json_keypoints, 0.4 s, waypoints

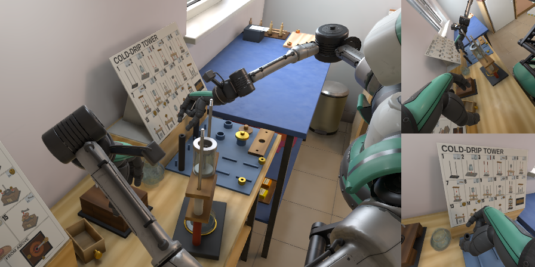R 579 -149 983, 32 43 -84, 81 -58 2, 20, tips 15 22 124, 16 72 126, 6 44 74, -10 40 66, -22 39 60. L 490 298 1100, 0 0 -100, -21 98 0, 66, tips 15 -6 124, 24 -86 125, 6 -87 126, -10 -40 66, -21 -39 60. Base. Camera 186 704 1565, 31 -78 -55, -92 -40 4
{"right": {"points": [540.6, -200.0, 1083.9, 562.7, -136.9, 982.3, 595.6, -160.4, 982.9], "thumb": [15.2, 22.2, 124.5], "index": [15.5, 71.6, 125.8], "middle": [5.8, 43.6, 74.4], "ring": [-9.9, 40.0, 66.2], "little": [-21.6, 38.8, 59.8]}, "left": {"points": [490.1, 297.4, 1220.3, 480.9, 339.5, 1100.4, 499.0, 255.9, 1100.2], "thumb": [15.3, -6.1, 124.4], "index": [24.0, -86.5, 125.4], "middle": [6.3, -86.9, 125.7], "ring": [-9.9, -40.1, 65.9], "little": [-21.5, -38.7, 59.7]}, "base": [0.0, 0.0, 0.000]}

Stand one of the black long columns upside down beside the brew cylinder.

{"right": {"points": [547.7, -211.7, 1044.3, 575.1, -146.5, 945.3, 606.2, -172.1, 945.3], "thumb": [15.1, 22.1, 124.5], "index": [15.4, 71.3, 125.8], "middle": [5.7, 43.7, 74.6], "ring": [-9.8, 40.0, 66.7], "little": [-21.4, 38.9, 59.8]}, "left": {"points": [490.1, 297.6, 1219.8, 480.9, 339.6, 1099.9, 499.0, 256.0, 1099.7], "thumb": [15.5, -6.0, 124.4], "index": [24.0, -86.6, 125.5], "middle": [6.3, -87.0, 125.7], "ring": [-9.9, -40.2, 65.8], "little": [-21.2, -38.7, 59.9]}}
